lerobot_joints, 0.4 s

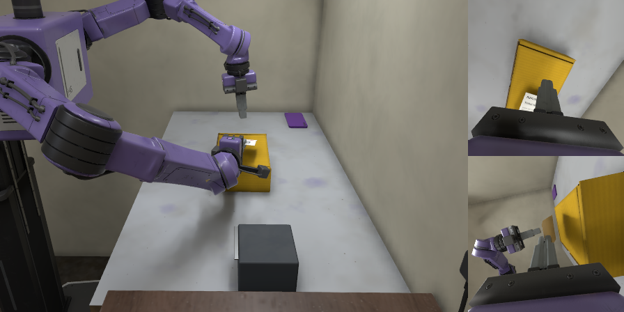R joints 81 54 66 98 -153 37 -64, 544 -73 136, 35 93 -8, -3 -7 -100, 0. L joints 113 23 60 85 -49 -80 -11, 572 89 163, 12 -2 -99, 99 2 12, 0. Torso joints 753. Base. Camera 418 -1005 548, 11 90 -43, 99 -11 1
{"right_j1.pos": 80.6, "right_j2.pos": 53.6, "right_j3.pos": 66.3, "right_j4.pos": 98.0, "right_j5.pos": -152.6, "right_j6.pos": 37.3, "right_j7.pos": -63.7, "right_grip.pos": 0, "left_j1.pos": 112.8, "left_j2.pos": 22.5, "left_j3.pos": 59.5, "left_j4.pos": 85.0, "left_j5.pos": -48.6, "left_j6.pos": -79.5, "left_j7.pos": -11.3, "left_grip.pos": 0, "t1.pos": 752.6, "forward.pos": 0.0, "left.pos": 0.0, "turn_left.pos": 0.0}

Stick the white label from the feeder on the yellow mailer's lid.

{"right_j1.pos": 83.5, "right_j2.pos": 41.8, "right_j3.pos": 55.8, "right_j4.pos": 84.5, "right_j5.pos": -154.9, "right_j6.pos": 52.0, "right_j7.pos": -67.1, "right_grip.pos": 0, "left_j1.pos": 108.8, "left_j2.pos": 16.8, "left_j3.pos": 60.5, "left_j4.pos": 83.2, "left_j5.pos": -53.1, "left_j6.pos": -76.8, "left_j7.pos": -15.9, "left_grip.pos": 1, "t1.pos": 754.1, "forward.pos": 0.0, "left.pos": 0.0, "turn_left.pos": 0.0}
